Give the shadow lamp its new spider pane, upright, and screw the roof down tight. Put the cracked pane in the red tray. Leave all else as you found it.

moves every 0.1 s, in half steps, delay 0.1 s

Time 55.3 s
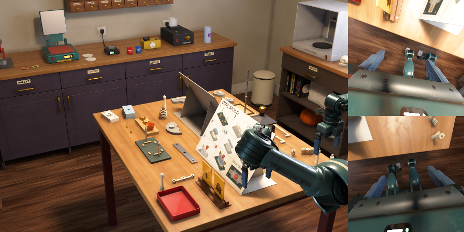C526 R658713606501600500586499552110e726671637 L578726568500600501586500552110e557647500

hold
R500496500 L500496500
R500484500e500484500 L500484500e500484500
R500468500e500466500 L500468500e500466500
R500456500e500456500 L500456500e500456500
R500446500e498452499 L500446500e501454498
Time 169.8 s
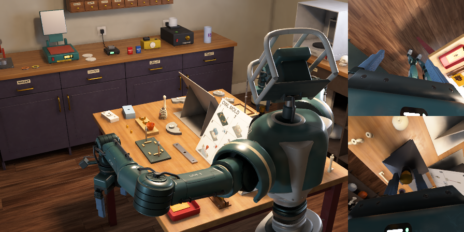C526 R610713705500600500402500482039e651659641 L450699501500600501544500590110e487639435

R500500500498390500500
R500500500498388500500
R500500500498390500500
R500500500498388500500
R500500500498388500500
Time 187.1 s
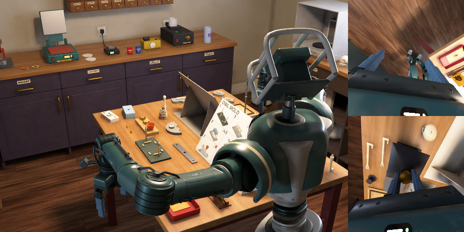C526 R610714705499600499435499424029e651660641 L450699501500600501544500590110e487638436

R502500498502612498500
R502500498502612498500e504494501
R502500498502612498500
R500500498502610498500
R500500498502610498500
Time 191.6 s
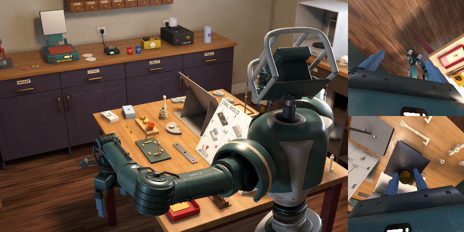C526 R610714705500600500596500471039e651660641 L450699501500600501544500590110e487638435

hold
hold
hold
R500500500500512500461
R500500500500528500500
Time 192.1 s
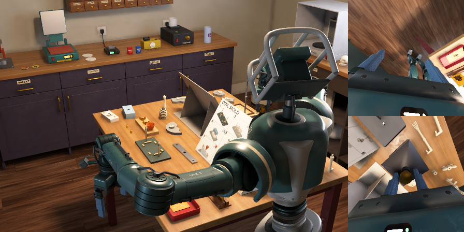C526 R610714705500600500600500499039e651660641 L450699501500600501544500590110e487638435

R500500500500562500500e498492502 Le502500500
R500500500500594500500
R502500500502608500500
R502500500502610500500
R502500500502612500500
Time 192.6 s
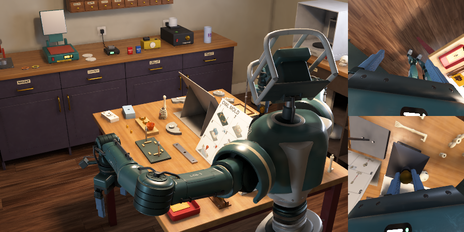C526 R610714705500600500580500440029e651659641 L450699501499600501544500590110e487638436

R502500500502612500500
R502500500504610499500
R502500500504610499500
R502500500504610501500
R502500500504610501500
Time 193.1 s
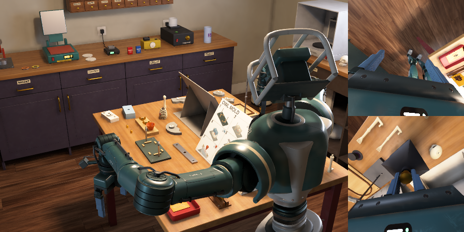C526 R610714705500600499479499402029e650660641 L450699501500600500544500590110e487638436

R502500498504610499500e506496499
R502500498504610499500
R502500498502610498500
R502500498502610498500
R502500498502610498500
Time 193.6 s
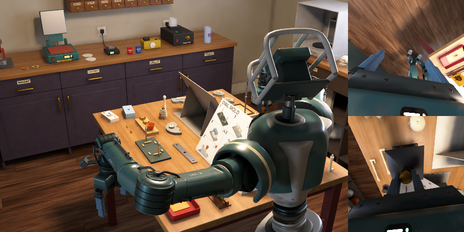C526 R610714705499600499405499467029e651660641 L450699501500600500544500590110e487638436

R500500498502604498500
R500500498502582498500
R500500498500558498500
R500500498500544498500
R500500498500542498500e502494500
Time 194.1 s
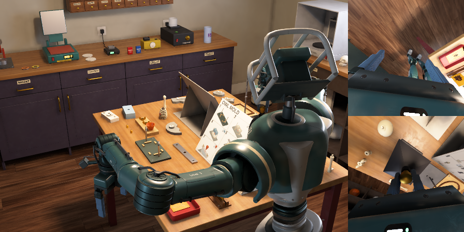C526 R610714705500600500408500538029e651660641 L450699501500600501544500590110e487638436

R500500498500542498500
R500500498500540500500
R500500500500492500500
hold
hold
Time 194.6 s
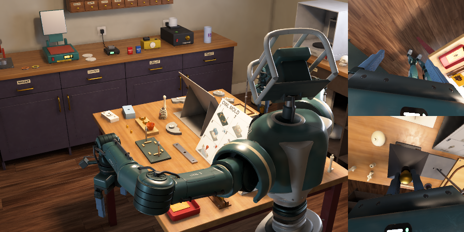C526 R610714705500600500420500560029e651660641 L450699501500600501544500590110e487638436

hold
hold
R500500500500512500500
R500500500500526500500
R500500500500534500500
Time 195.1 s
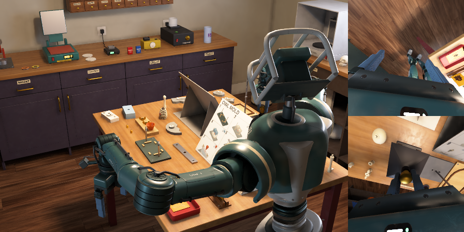C526 R610714705500600500422500563029e651660641 L450699501500600501544500590110e487638436

R500500500500536500500
R500500500502536500500
R500500500502534500500
R500500500500522500500
R500500500500510500500
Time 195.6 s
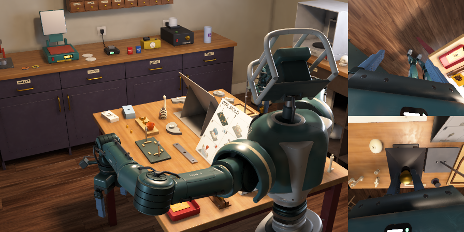C526 R610714705500600500442500581029e651660641 L450699501500600501544500590110e487638436

hold
hold
R500500500500504500531
hold
R500500500500502500500
hold
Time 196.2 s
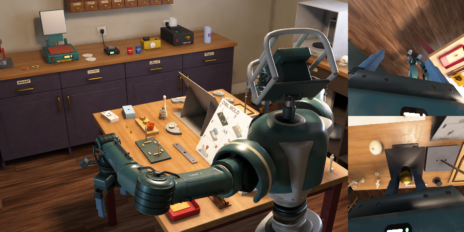C526 R610714705500600500444500583045e651660641 L450699501500600501544500590110e487638436

hold
hold
R500494500
R500484500
R500470500
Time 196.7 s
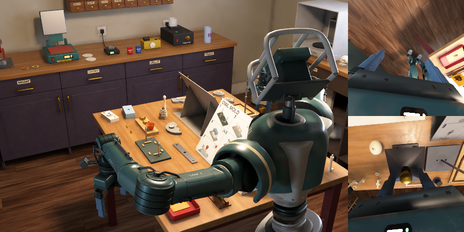C526 R610714705500600500444500583060e651660641 L450699501500600501544500590110e487638436

R500454500
R503436496
R510416490
R528420469
R551440445
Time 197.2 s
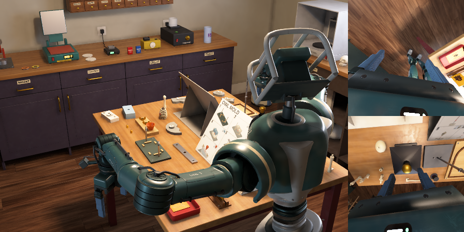C526 R612697703500600500443500582060e654656639 L450699501500600501544500590110e487638436

R564460429
R567470427
R557478437
R539486456
R523492474
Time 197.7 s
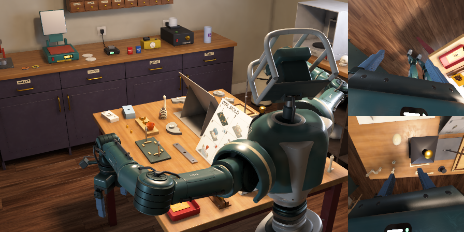C526 R628687686500600501443499582060e672658628 L450699501500600501544500590110e487638436

hold
hold
hold
hold
hold
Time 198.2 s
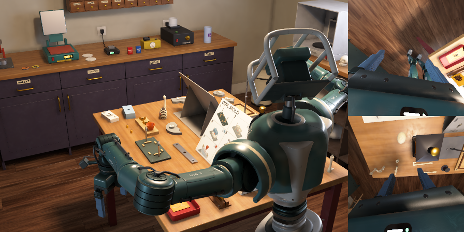C526 R630687684500600500443500582060e673658627 L450699501500600501544500590110e487638436

hold
hold
hold
hold
hold
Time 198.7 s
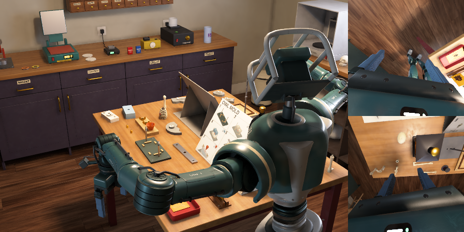C526 R630687684500600500443500582060e673658627 L450699501500600501544500590110e487638436

hold
hold
hold
hold
hold
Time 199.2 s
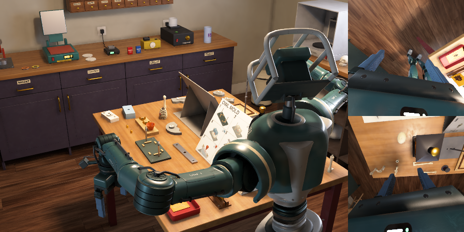C526 R630687684500600500443500582060e673658627 L450699501500600501544500590110e487638436

done
